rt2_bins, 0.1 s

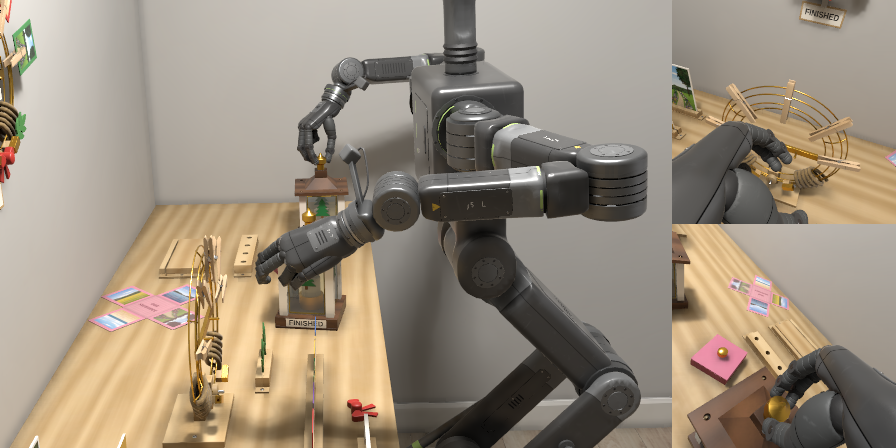R 267 -388 217, -6 17 -98, 91 42 1, 18, tips 19 29 124, 25 63 126, 5 61 124, -10 43 56, -22 42 51. L 359 418 249, 35 -62 -70, -87 -50 0, 49, tips 15 -15 124, 24 -79 125, 6 -79 125, -10 -40 66, -22 -39 59. Base. Camera 351 1711 752, -5 -95 -32, -100 6 -2

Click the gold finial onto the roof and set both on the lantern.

0 128 128 128 128 128 128 246 128 128 128 128 128 128 128 128 128 128 128 128 128 128 128 128 128 128 128 128 128 123 128 128 128 128 128 128 128 128 128 128 128 128 128 128 128 128 128 128
